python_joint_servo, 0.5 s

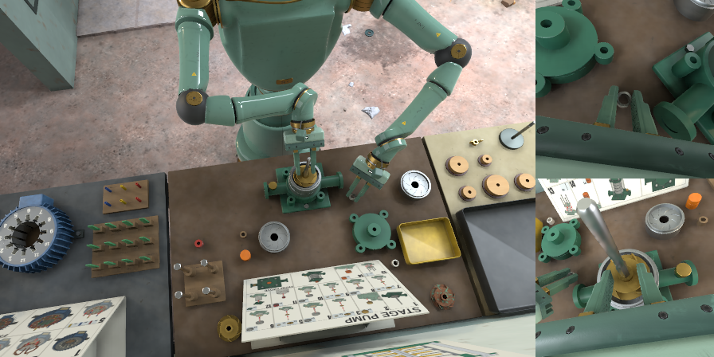R joints 96 12 -101 110 73 -110 -41, 525 4 140, 72 -2 -70, -2 -100 0, 34. L joints 87 46 -108 94 70 -24 -155, 592 159 27, 50 -50 -71, -71 -71 0, 19. Torso joints 286. Base. Camera 896 -145 1078, -36 3 -93, 14 99 -2
right.servo_j([1.672, 0.206, -1.766, 1.912, 1.273, -1.913, -0.707])
right.gripper.move(0.034)
left.servo_j([1.523, 0.805, -1.886, 1.646, 1.218, -0.414, -2.706])
left.gripper.move(0.019)
torso.move(0.286)
base.move(0.000, 0.000, 0.000)

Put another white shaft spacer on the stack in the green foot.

right.servo_j([1.709, 0.453, -1.742, 2.162, 1.243, -1.849, -0.830])
right.gripper.move(0.100)
left.servo_j([1.644, 0.839, -1.758, 1.938, 1.107, -0.825, -2.148])
left.gripper.move(0.000)
